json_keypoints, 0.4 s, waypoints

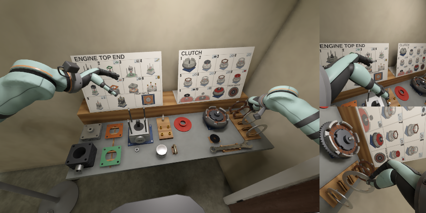R 444 -539 1004, -2 -46 -89, 100 3 -4, 0, tips 13 36 104, 14 46 105, 5 37 55. L 479 87 1195, 6 -78 -62, -100 -4 -4, 81, tips 13 10 103, 18 -89 104, 3 -89 105. Base. Camera 105 -13 1447, 69 -11 -71, -14 -99 1
{"right": {"points": [447.1, -483.8, 1110.8, 434.3, -539.4, 1004.8, 454.3, -538.9, 1004.0], "thumb": [13.0, 36.1, 104.0], "index": [13.9, 45.8, 105.3], "middle": [5.5, 36.9, 55.3]}, "left": {"points": [472.0, 180.6, 1270.2, 428.7, 85.3, 1192.9, 529.1, 89.1, 1197.4], "thumb": [12.7, 10.3, 103.3], "index": [17.8, -89.0, 104.3], "middle": [3.4, -89.5, 105.3]}, "base": [0.0, 0.0, 0.000]}

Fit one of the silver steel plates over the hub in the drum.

{"right": {"points": [457.0, -457.3, 1138.2, 439.0, -516.6, 1035.0, 457.8, -511.3, 1030.6], "thumb": [13.9, 45.6, 100.4], "index": [15.6, 35.3, 101.3], "middle": [5.5, 36.9, 53.3]}, "left": {"points": [472.1, 180.8, 1270.1, 428.7, 85.4, 1192.9, 529.1, 89.2, 1197.4]}}
